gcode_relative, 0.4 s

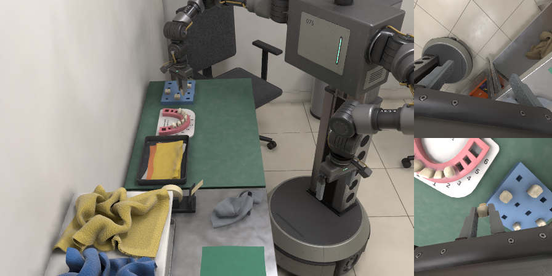R 398 -549 104, 0 -1 -100, 20 -98 1, 21. L 379 328 148, 0 -1 -100, 99 -14 0, 108. Base. Camera 1190 850 1096, -42 -65 -63, -82 58 -5

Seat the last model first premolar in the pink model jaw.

T1 G91 G1 X25.2 Y16.6 Z-0.4 A0.0 B-0.5 C-16.3 S0.0
